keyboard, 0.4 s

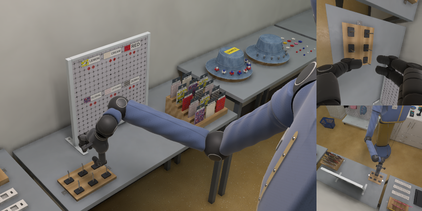R -241 1143 1306, -34 88 34, -61 -48 63, 34, tips 0 -29 158, 15 27 160, -15 27 160. Base. Camera 2076, 3 56 83, 100 -5 0

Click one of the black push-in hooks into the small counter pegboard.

> a7 f7 s10 l1
